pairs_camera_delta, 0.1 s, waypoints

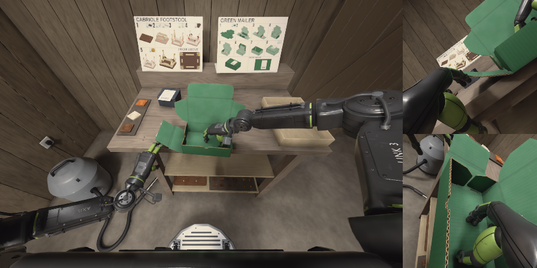R 60 44 669, 0 65 76, -85 -40 34, 57, tips 15 11 125, 24 82 125, 6 83 126, -10 40 66, -21 39 60. L -198 102 627, 15 -12 98, -14 98 14, 91, tips 15 7 124, 24 -99 125, 7 -99 126, -10 -40 66, -21 -39 59. Base. Head 0 49. Camera 1410, 0 -66 -75

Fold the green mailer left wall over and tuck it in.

R: position x=+2 y=+10 z=+7 rotation rx=-0.6 ry=-0.2 rz=-0.2 grip=-16 thumb thumb_x=+1 thumb_y=+4 thumb_z=+1 index index_x=+0 index_y=+0 index_z=+0 middle middle_x=+1 middle_y=+0 middle_z=+0 ring ring_x=+0 ring_y=+0 ring_z=+0 little little_x=+0 little_y=+0 little_z=-2 | L: position x=+31 y=-44 z=-39 rotation rx=-17.6 ry=-2.8 rz=+2.3 grip=+2 index index_x=+0 index_y=-1 index_z=+0 middle middle_x=+0 middle_y=-1 middle_z=+0 ring ring_x=+0 ring_y=+0 ring_z=+0 little little_x=+0 little_y=+0 little_z=+0 | base forward=+0 left=+0 turn_left=+0.0 | head pan=+0.3 tilt=-0.7
